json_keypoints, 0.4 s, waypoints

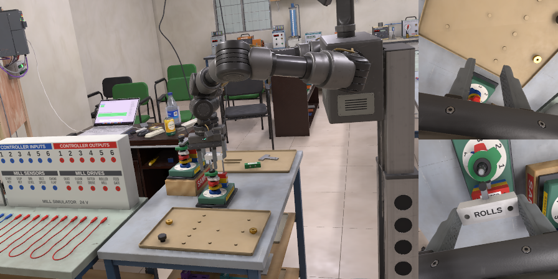R 577 -7 183, 0 0 -100, 99 -13 0, 75. L 550 250 228, 0 0 -100, 99 16 0, 36. Base. Camera 230 1700 746, 20 -94 -27, -98 -17 -12
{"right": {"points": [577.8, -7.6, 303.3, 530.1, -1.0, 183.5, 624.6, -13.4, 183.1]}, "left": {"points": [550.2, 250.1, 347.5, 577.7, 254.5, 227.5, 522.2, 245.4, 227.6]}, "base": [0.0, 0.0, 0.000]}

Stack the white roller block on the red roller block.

{"right": {"points": [577.9, -18.5, 301.5, 538.8, -13.0, 181.7, 616.4, -23.3, 181.4]}, "left": {"points": [550.3, 250.1, 347.3, 577.8, 254.5, 227.3, 522.3, 245.4, 227.4]}}
